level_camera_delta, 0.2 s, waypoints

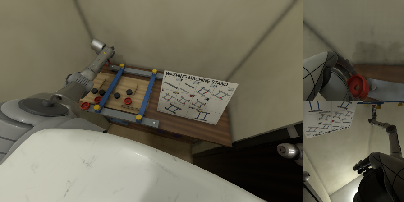R 281 526 -152, 49 -82 28, -60 -9 80, 104, tips 9 -10 133, 25 112 135, 7 113 135, -11 113 131. L -389 613 779, 0 100 -1, 47 0 -88, 50, tips 13 -18 134, 26 -84 136, 7 -84 135, -11 -47 60. Base. Camera 718, 0 85 53, 100 0 0

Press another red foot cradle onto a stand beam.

R500500500t500500500i500500500m500500500r500500500 L504505502500500500485t502466491i498518497m500518495r500500500 B500500500
